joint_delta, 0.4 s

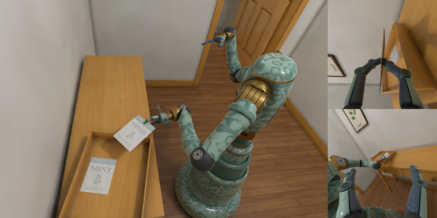R joints 34 22 13 123 107 -89 85, 343 -106 286, 11 99 -7, 92 -13 -36, 83, tips 0 -50 96, 0 49 97. L joints 9 61 -32 127 -35 -106 98, 352 377 108, 51 86 -8, 2 -10 -99, 0, tips 0 3 96, 0 -4 96. Torso joints 329. Camera 34 823 779, 33 -61 -72, -80 -58 12

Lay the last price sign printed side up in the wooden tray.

R499500500500500500499500 L418573631434651457597500t500488493i500517490
